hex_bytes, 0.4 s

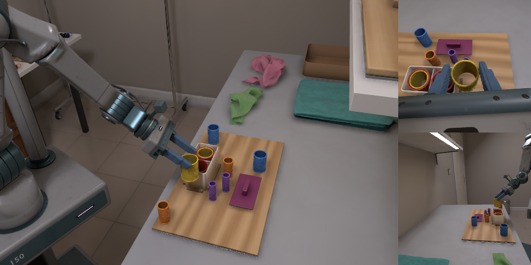R -50 607 724, 77 62 -16, -20 0 -98, 48. Camera 761, -2 59 81, 100 4 0

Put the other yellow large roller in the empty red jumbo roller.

8505C884C9C080B6AE9DF
